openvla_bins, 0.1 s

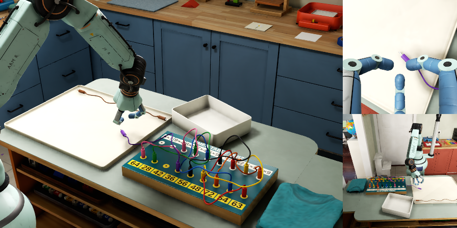R -163 10 1596, -19 56 81, 50 76 -41, 24, tips 0 -20 133, 17 10 133, -17 10 133. Base. Camera 1669, -2 -87 -49

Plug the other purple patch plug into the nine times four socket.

127 135 135 128 130 132 43 128 128 128 128 128 128 128 128 128 128 128 128
